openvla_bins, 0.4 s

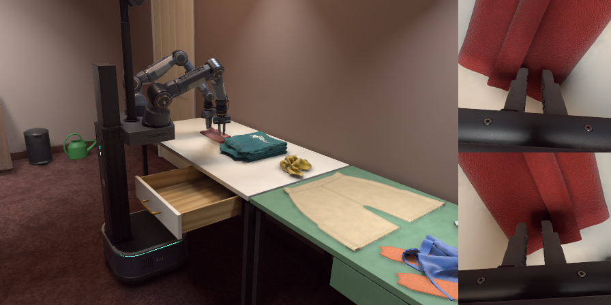R -48 -124 2311, 1 94 35, 98 -7 18, 16. L -141 -178 2461, 0 93 36, -62 29 -73, 16. Base. Camera 1491, 2 -94 -33

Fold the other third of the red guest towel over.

130 134 133 130 94 109 30 131 135 131 132 168 139 29 128 128 128
